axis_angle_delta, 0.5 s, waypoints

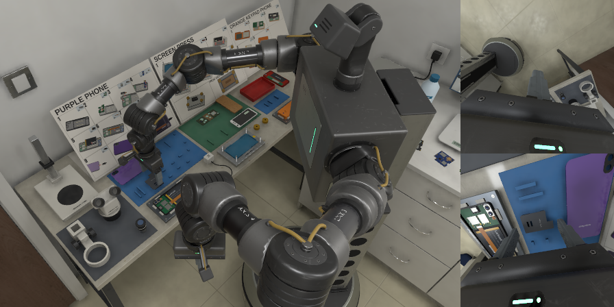R 618 -140 868, 0 0 -100, 66 -75 0, 78. L 440 333 1105, 0 0 -100, 100 -9 0, 0. Base. Camera 411 741 1967, -6 -66 -75, -100 9 0

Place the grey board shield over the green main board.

right position: -0.8 -0.7 -2.7
left position: 0.0 0.0 0.0
base: 0.0 0.0 0.0
